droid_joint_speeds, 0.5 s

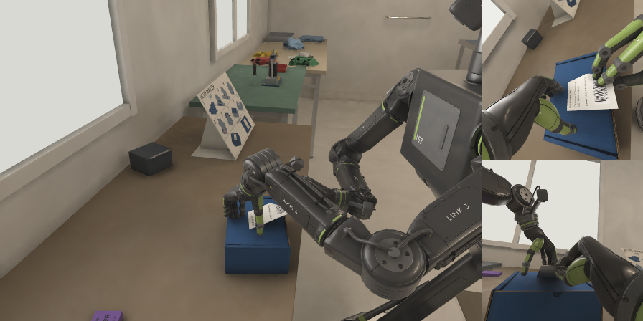R joints 30 24 -86 114 -72 -85 115, 434 -7 931, 89 28 -35, 43 -34 84, 0, tips 15 36 124, 20 47 124, 4 51 125, -12 47 122, -28 49 109. L joints 61 25 -59 87 70 -72 -9, 521 34 902, -7 4 -100, -49 87 7, 80, tips 15 0 125, 21 -95 125, 4 -95 125, -12 -95 122, -27 -93 108. Torso joints 416. Base. Camera 538 766 1435, 1 -90 -44, -100 -1 0

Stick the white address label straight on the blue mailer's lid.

[0.08, 0.00, 0.06, 0.15, 0.12, 0.00, -0.17, 1.00, -0.001, 0.007, -0.002, -0.001, -0.007, -0.003, 0.000, -0.004, -0.001, 0.000, 0.000, 0.000, 0.000, 0.000, 0.000, 0.00, 0.00, 0.00, 0.00, 0.00, 0.00, 0.00, 0.18, 0.000, 0.000, 0.000, 0.000, 0.000, 0.000, 0.000, 0.003, 0.000, 0.000, 0.000, 0.000, 0.000, 0.000, 0.000, -0.002, 0.000, 0.000, 0.000]
